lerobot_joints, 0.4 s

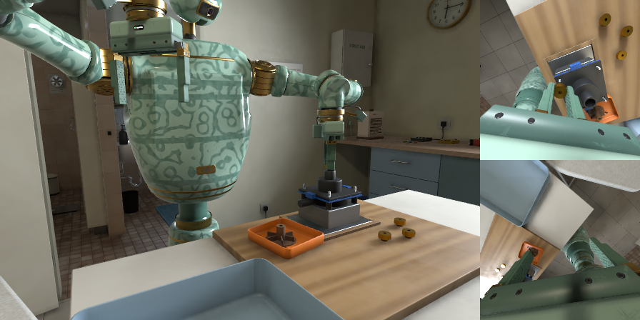R joints 116 45 -92 112 -112 119 -113, 413 -190 337, 0 0 -100, -64 -77 0, 110. L joints 69 69 -72 131 114 -111 154, 350 286 156, 1 0 -100, 85 -53 1, 22. Torso joints 378. Base. Camera 946 -285 309, -88 44 -17, 45 89 -2
{"right_j1.pos": 116.3, "right_j2.pos": 45.1, "right_j3.pos": -92.0, "right_j4.pos": 111.8, "right_j5.pos": -111.9, "right_j6.pos": 119.1, "right_j7.pos": -113.1, "right_grip.pos": 100, "left_j1.pos": 68.8, "left_j2.pos": 68.7, "left_j3.pos": -71.8, "left_j4.pos": 130.8, "left_j5.pos": 114.1, "left_j6.pos": -110.7, "left_j7.pos": 154.3, "left_grip.pos": 20, "t1.pos": 377.9, "forward.pos": 0.0, "left.pos": 0.0, "turn_left.pos": 0.0}

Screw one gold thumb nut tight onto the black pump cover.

{"right_j1.pos": 116.3, "right_j2.pos": 45.1, "right_j3.pos": -92.0, "right_j4.pos": 111.8, "right_j5.pos": -111.9, "right_j6.pos": 119.1, "right_j7.pos": -113.1, "right_grip.pos": 100, "left_j1.pos": 69.6, "left_j2.pos": 68.9, "left_j3.pos": -72.5, "left_j4.pos": 130.6, "left_j5.pos": 114.3, "left_j6.pos": -110.1, "left_j7.pos": 163.3, "left_grip.pos": 0, "t1.pos": 377.9, "forward.pos": -0.1, "left.pos": 0.0, "turn_left.pos": 0.0}
